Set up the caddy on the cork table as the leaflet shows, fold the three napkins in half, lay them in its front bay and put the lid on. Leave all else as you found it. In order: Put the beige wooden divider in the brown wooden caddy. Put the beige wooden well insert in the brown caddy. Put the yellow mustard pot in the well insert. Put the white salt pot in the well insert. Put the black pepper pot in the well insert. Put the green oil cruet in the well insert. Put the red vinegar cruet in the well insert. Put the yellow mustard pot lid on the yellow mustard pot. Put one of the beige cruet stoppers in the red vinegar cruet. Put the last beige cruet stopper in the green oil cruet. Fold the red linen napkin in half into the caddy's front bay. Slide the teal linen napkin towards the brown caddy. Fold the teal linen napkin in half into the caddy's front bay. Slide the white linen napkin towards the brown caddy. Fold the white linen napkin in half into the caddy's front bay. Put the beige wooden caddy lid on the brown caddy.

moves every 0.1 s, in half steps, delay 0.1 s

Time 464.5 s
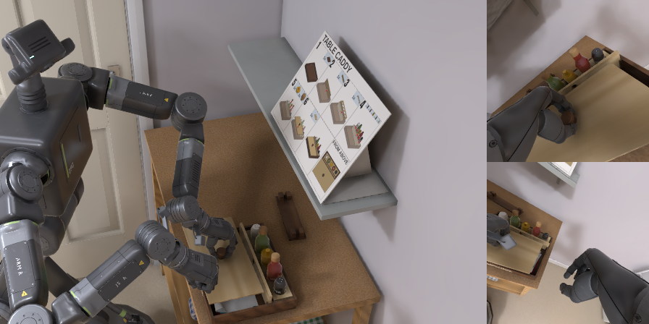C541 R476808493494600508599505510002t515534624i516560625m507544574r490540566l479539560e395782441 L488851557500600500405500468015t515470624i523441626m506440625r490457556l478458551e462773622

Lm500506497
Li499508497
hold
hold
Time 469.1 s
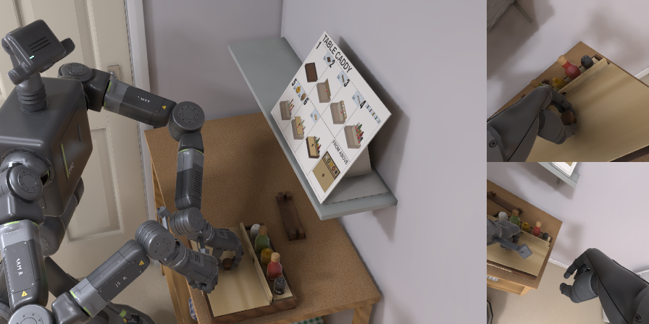C541 R476808493494600508599505510002t515534624i516560625m507544574r490540566l479539560e395782442 L493854549503600501405503469015t515471624i524442625m506440625r490457556l478458551e461775614

hold
L498500501
hold
hold
hold
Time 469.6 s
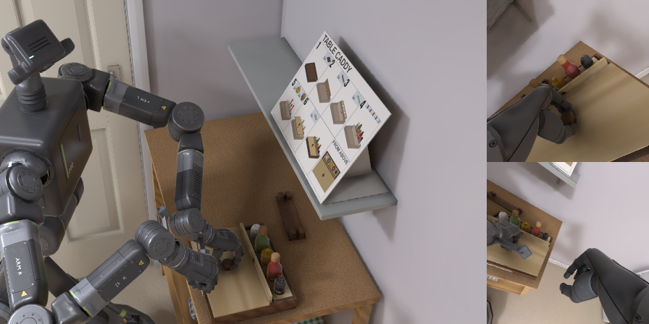C541 R476808493494600508599505510002t515534624i516560625m507544574r490540566l479539560e395782442 L493855549503600501405504469015t515471624i524442625m506440624r490457556l478458551e461776613

L497498502
hold
L494498501
L494498501
L493498500
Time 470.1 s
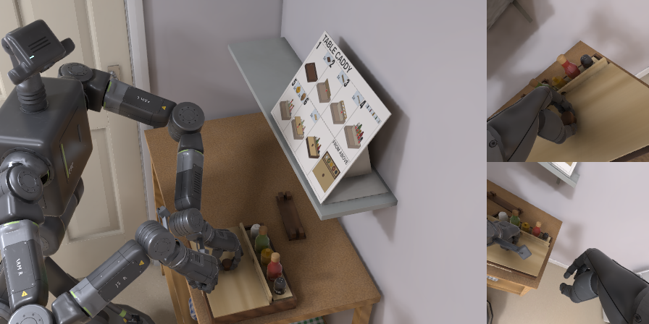C541 R477808493494600508599505510002t515534624i516560625m507544574r490540566l479539560e395782442 L492855549503600501405504469015t515471624i524442625m506440624r490457556l478458551e461776613

L493498500
L493498500
L493498500
L494498501
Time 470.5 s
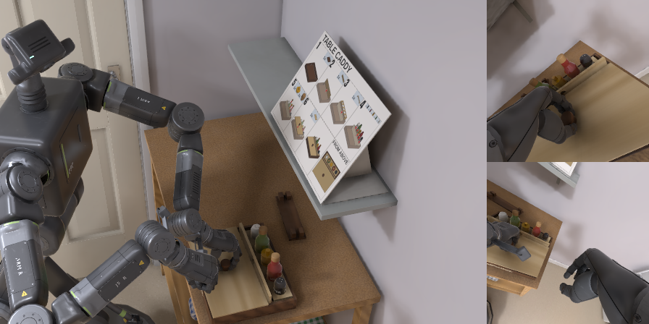C541 R476808493494600508599505510002t515534624i516560625m507544574r490540566l479539560e395782442 L491855548503600501405504469015t515471624i524442625m506440624r490457556l478458551e461776613

hold
hold
Lt501491498i499506498m500503499
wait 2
Rt500494500i499506500 Lt500495499i499503499m500502499
Rt500488500i499512500 Lt500499500i499500500m500501500
Rt500484500i499516500 Lt500501500i500499500m500499500
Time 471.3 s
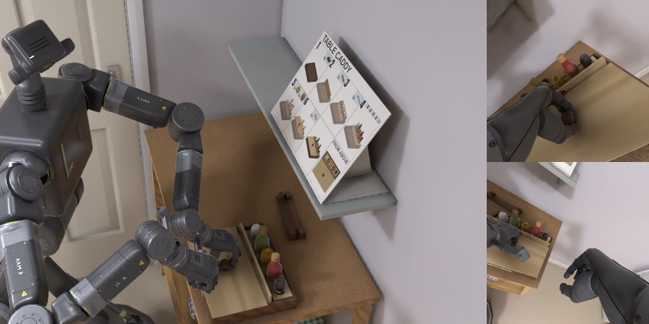C541 R476808493494600508599505510007t515531624i515562625m507544574r490540566l479539560e395782442 L491854548503600501405504469016t515471624i524442625m506440625r490457556l478458551e461776613

Rt500482500i500518500 Lt500502500i500499500m500498500
Rt500482500i500518500 Lt500502500i500498500m500498500
Rt500482500i500517500 Lt500503500i500497500m500497500
Rt500482500i500517500 Lt500509500i500488500m500491500r500502503l500501503
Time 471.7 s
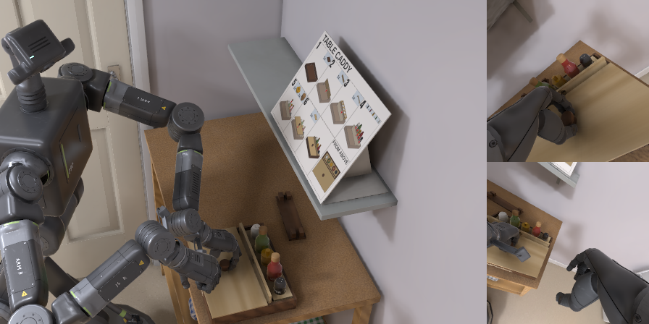C541 R476808493494600508599505510040t515509625i515585625m507544574r490540566l479539560e395782442 L491854548503600501405503469020t515473624i524439625m506437625r490457556l478458551e461776613

Rt500482499i500517499 Lt500516499i500484500m500486500r500503504
Rt501487498i501512498 Lt500523499i500481500m500482500r500502506l501502506
Lt500525498i500482500m500482500l500501504
Lt500517500i500482500m500482500l500500503
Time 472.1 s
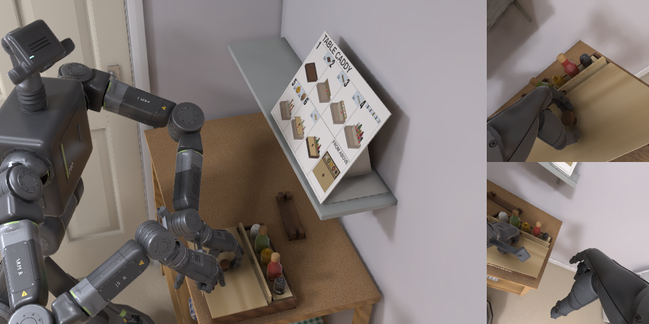C541 R476808493494600508599505510070t515489623i515604624m507544574r490540566l479539560e395782442 L491855548503600501405503469057t515492624i524420626m506420625r490460561l478460555e461776613

Rt500499500 Lt500513500i500482499m500482500r500500502l500500502
Lt500510500i500483499m500482500r500500502
Lr500500502
Lr500500502l501500501
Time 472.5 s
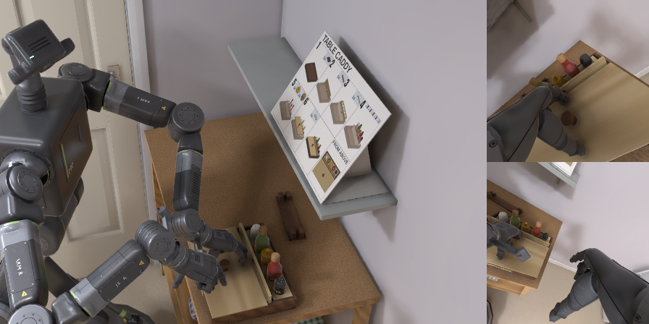C541 R476808493494600508599505510072t515487623i516605624m507544574r490540566l479539560e395782442 L491855548503600501405503469095t515510624i524399625m506400625r490460564l478460558e461776613

hold
hold
Li500498499l500501501
hold
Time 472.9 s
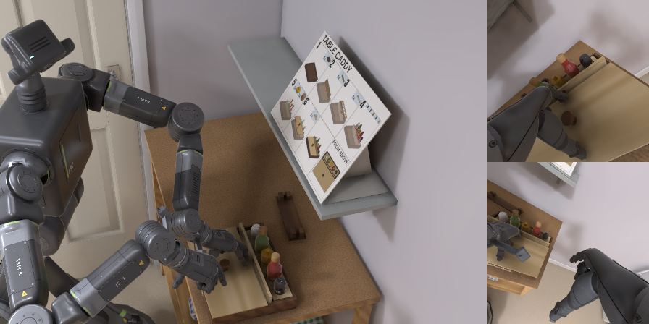C541 R476808493494600508599505510072t515488623i516605624m507544574r490540566l479539560e395782442 L491855548503600501405503469096t515512623i524396625m506394625r490460566l479460559e461776613

hold
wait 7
L498496501
L498494501
L498492501
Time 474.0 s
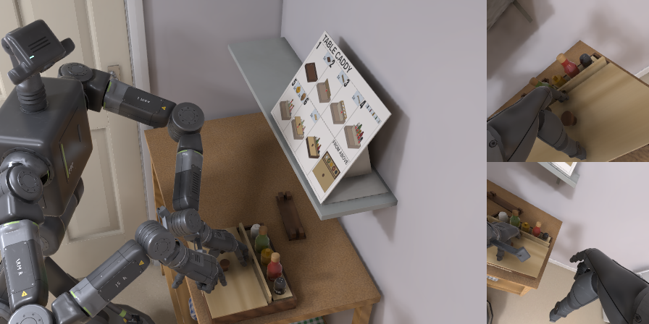C541 R476808493494600508599505510072t515488623i516605624m507544574r490540566l479539560e395782442 L491854548503600501405503469096t515513623i524398626m506394625r490460566l478461560e461776613

L499488503
L498482504
L498474504
L498468501
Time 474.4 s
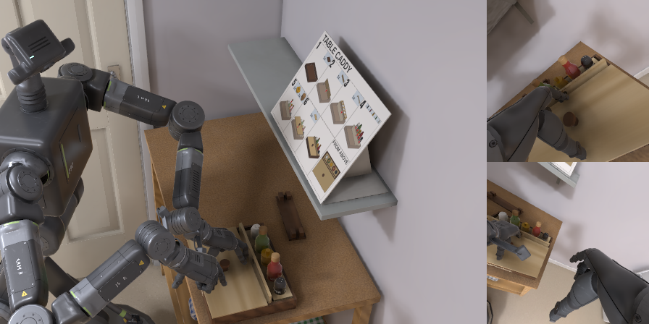C541 R476808493494600508599505510072t515488623i516605624m507544574r490540566l479539560e395782442 L491852548503600501405503469096t515513623i524398626m506394625r490460566l478461560e461775614

L499460503
L496452505
L490444511
L482440516500502500500e509474525
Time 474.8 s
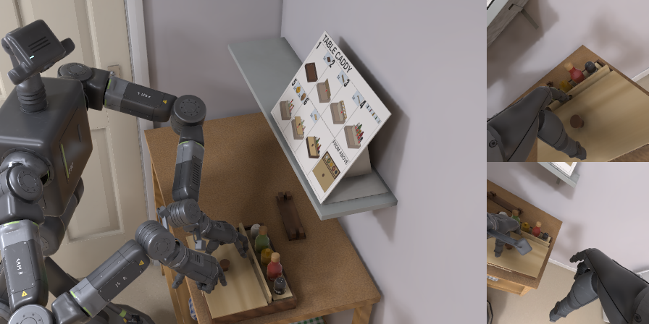C541 R476808493494600508599505510072t515488623i516605624m507544574r490540566l479539560e395782442 L491844549503600501405504469096t515513623i524398626m506394625r490460566l478461560e463771615

L474440523500504500500
L467440527499506503500
L462440533499506503500
L456442539501508502500
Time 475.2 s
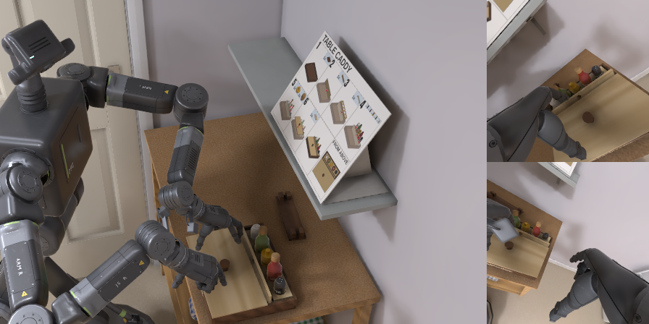C541 R476808493494600508599505510072t515488623i516605624m507544574r490540566l479539560e395782441 L485832553503600500404503473096t515513623i524398626m506394625r490460566l478461560e465763623

L450444545501508502500
L449448546499510503500
L447454547499510503500
L447458547501510502500
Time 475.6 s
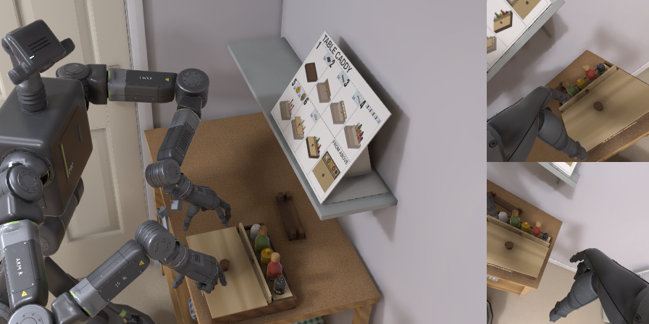C541 R476808493494600508599505510072t515488623i516605624m507544574r490540566l479539560e395782441 L475822562502600500402502479096t515513623i524398626m506394625r490460566l478461560e465757632

L447462544501508502500
L449466543499508503500
L453470541499508503500e497466533
L458476538501506502500e497458525
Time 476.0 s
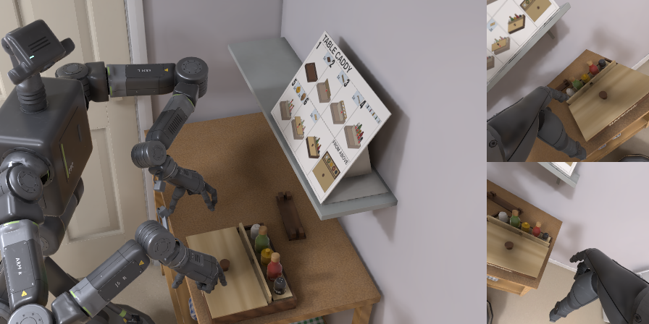C541 R476808493494600508599505510072t515488623i516605624m507544574r490540566l479539560e395782441 L466816569501600500401501484096t515513623i524398625m506394625r490460566l478461560e464754638

L463480532501506502500e495466515
L473488524
L480492517500504500500
L487496513500502500500
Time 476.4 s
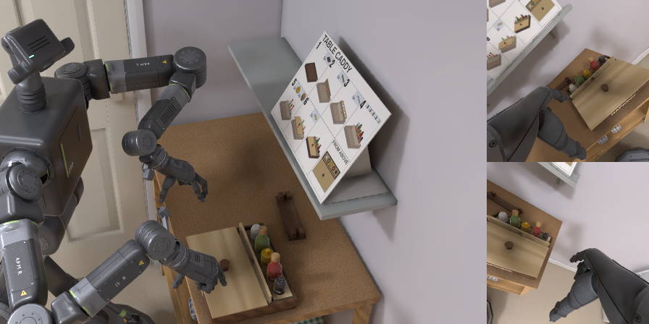C541 R476808493494600508599505510072t515488623i516605624m507544574r490540566l479539560e395782441 L460813574500600500401500487096t515513623i524398625m506394625r490460566l478461560e463748642

hold
L496498505
L498498504
hold
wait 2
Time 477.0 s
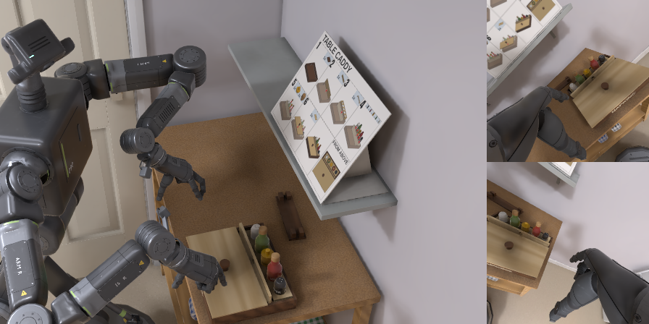C541 R476808493494600508599505510072t515488623i516605624m507544574r490540566l479539560e395782441 L459812575500600500401500488096t515513623i524397625m506394625r490460566l478461560e463748644

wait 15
Li500497499
hold
hold
hold
hold
hold
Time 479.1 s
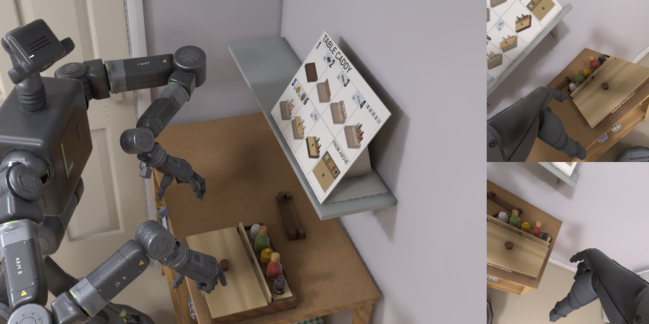C541 R476808493494600508599505510072t515488623i516605624m507544574r490540566l479539560e395782441 L459812575500600500401500488096t515513623i524396625m506394625r490460566l478461560e463748644

hold
hold
hold
hold
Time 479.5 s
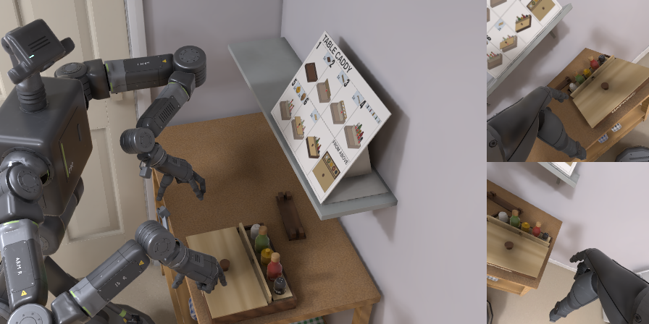C541 R476808493494600508599505510072t515488623i516605624m507544574r490540566l479539560e395782441 L459812575500600500401500488096t515513623i524396625m506394625r490460566l478461560e463748644

hold
hold
hold
hold
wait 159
done
